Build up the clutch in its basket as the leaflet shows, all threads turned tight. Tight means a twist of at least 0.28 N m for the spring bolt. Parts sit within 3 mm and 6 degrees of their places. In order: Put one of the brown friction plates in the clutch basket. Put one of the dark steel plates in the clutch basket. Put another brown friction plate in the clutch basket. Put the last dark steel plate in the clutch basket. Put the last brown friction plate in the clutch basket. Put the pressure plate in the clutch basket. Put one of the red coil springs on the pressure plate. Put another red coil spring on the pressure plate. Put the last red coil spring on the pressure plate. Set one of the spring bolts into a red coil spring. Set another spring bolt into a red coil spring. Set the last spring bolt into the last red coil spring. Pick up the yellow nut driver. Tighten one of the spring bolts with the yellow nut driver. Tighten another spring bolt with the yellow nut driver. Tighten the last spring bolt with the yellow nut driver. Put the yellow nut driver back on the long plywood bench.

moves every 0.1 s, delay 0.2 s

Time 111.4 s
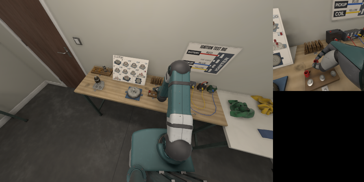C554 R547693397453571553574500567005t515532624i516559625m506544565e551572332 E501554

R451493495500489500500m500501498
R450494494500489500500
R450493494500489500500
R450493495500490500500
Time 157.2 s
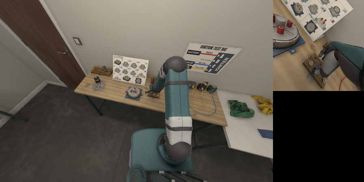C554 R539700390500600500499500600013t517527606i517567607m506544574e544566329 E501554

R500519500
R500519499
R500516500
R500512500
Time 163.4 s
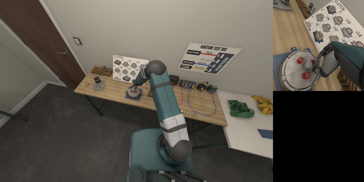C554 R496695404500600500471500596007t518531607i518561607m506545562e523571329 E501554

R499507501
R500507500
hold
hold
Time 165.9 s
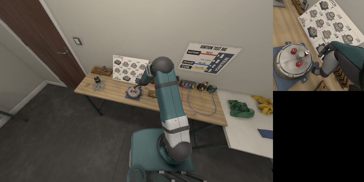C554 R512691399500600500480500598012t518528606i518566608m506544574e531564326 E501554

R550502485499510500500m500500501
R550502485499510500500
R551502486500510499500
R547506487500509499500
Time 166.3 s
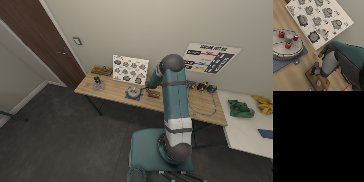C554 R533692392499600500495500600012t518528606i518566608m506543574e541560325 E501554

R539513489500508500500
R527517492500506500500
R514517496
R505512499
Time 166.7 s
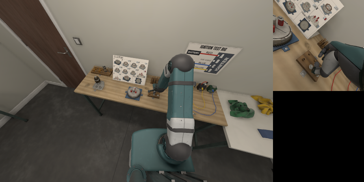C554 R549697388500600500507500600012t518528606i518566608m506543574e549562326 E501554

R501506500
R501502500
hold
hold
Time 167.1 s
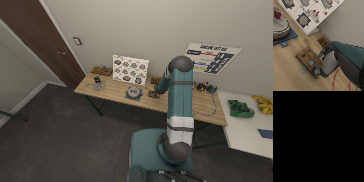C554 R550700387500600500507500600012t518528606i518566608m506543574e550565328 E501554

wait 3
R500507500t500499500i500501500
R500515500
R500520500
R500519500
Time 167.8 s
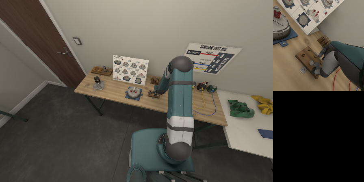C554 R550702387500600500507500600012t518528606i518566608m506543574e550567330 E501554

R500516500
R500512500
R500507500
hold
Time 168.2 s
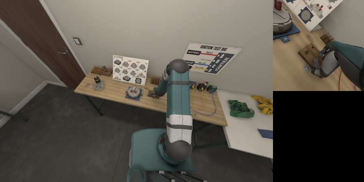C554 R550710387500600500507500600013t518527606i518567608m506544574e550573333 E501554

hold
hold
Rt500505500i500495500
hold
Ri500495500
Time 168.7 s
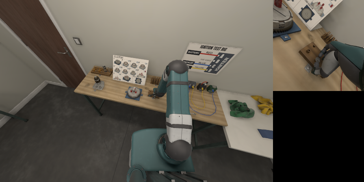C554 R550711387500600500507500600013t518527606i518566608m506544574e550574333 E501554

Rt500502500i501495500
Rt500497500i500499500
Rt500500499i500498498m500500499
Ri500497498m500500497
Rt500503499i501496498
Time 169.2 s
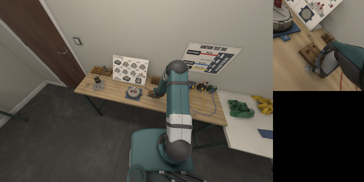C554 R550711388500600500507500600008t518530606i518562608m507544574e550574333 E501554

Ri501495499m500500497
Rt501503499i501495498m500500497
Rt501503499i501494498m500500497
Rt500502499i500495498m500500497
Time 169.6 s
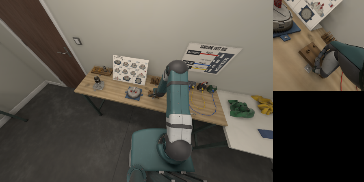C554 R550711388500600500507500600006t517531606i518561608m507544571e550574333 E501554

Rm500500497
Ri501495498
R500497499
R500492499
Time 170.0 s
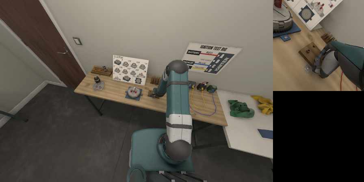C554 R550711388500600500507500600006t518532606i518561608m507544567e550574333 E501554

R500483500m500500501
R501472500t500502499
R496465500500499500500t500503499i500496499m500501500
R488463502500497500500t500500501i500501501m500500501
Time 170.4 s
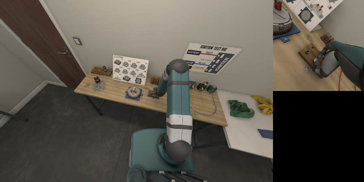C554 R550706387500600500507500600003t518533605i519557607m507544567e550568330 E501554

R488476502t500503501i500497502m500500507
Rt500504501
Ri500496500
Rt500499500i500501500
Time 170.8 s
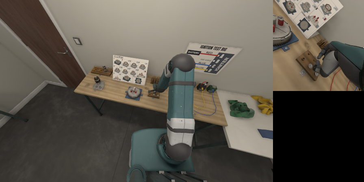C554 R547693388500600500504500600000t518535606i519555608m507543571e548560325 E501554

R503504499t499489501i498513500
R506511499500501500500
R508514500500502500500
R508514500500502500500t500498499
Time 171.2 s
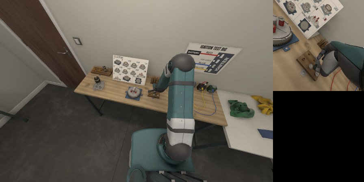C554 R547695388500600500505500600006t517531607i518561608m507544574e548561326 E501554

R506509499
R503505499
R502501500
hold
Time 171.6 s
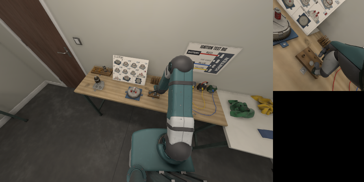C554 R550700387500600500507500600013t517527606i517566608m507544574e550565328 E501554

hold
R500500500
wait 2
R500508500
R499516500
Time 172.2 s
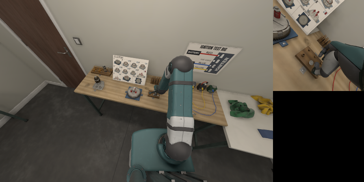C554 R550700387500600500507500600013t517527606i517567608m507544574e550565328 E501554

R499520500
R500519500
R500516500
R500512500
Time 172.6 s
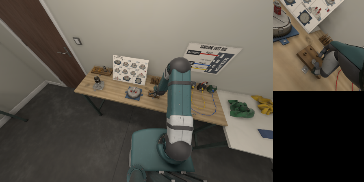C554 R550707387500600500507500600013t517527606i517567608m507544574e550571332 E501554

R500507500
hold
hold
hold
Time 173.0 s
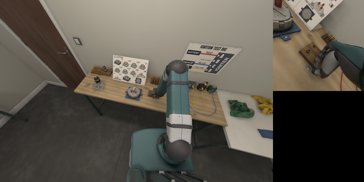C554 R550711388500600500507500600013t517527606i517567608m507544574e550574333 E501554

Rt501505500i501494499
hold
Rt500504500i501495500
Rt499500500i499500500
Rt500499499i500498499
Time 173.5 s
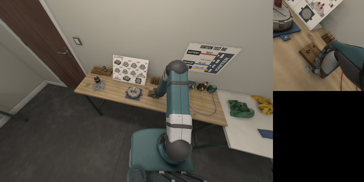C554 R550711388500600500507500600007t518531606i518562608m507544574e550574334 E501554

Rt500501498i500497498m500500497
Rt500501499
Rt500502500i500496499m500500497
Rt501503500i501496499m500500497
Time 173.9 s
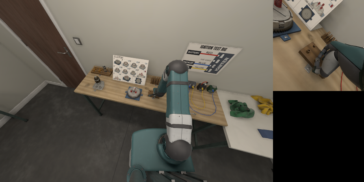C554 R550711388500600500507500600007t517531605i518561607m507544572e550574333 E501554

Rt501504499i501495499m500500497
R500498500i501494498m500500497
R500492500i501495498m500500497
R500483500t500503498m500500497
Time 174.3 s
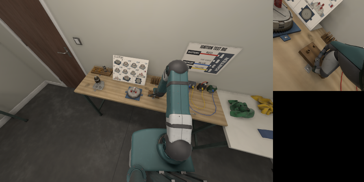C554 R550711388500600500507500600006t518531606i518561608m507544568e550573333 E501554

R500473499
R496466500500499500500t500504497i501495497m500501498
R487462502500497500500
R473469504500494500500
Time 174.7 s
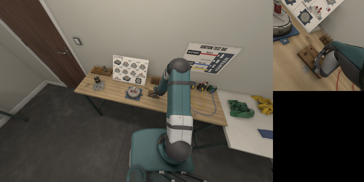C554 R550702387500600500507500600006t518531607i519561608m507544565e549565328 E501554

R458483505499491500500
R449495506499489500500
R445500507500489500500
R443501506500489500500m500500499
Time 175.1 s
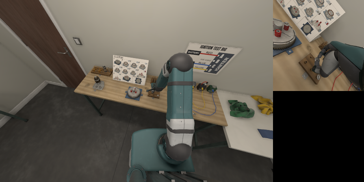C554 R537691389500600500496500600007t518532607i519561608m507545564e541559324 E501554

R443501506500489500500
R443501506500489500500
R443501506500489501500
R445501506500490501500
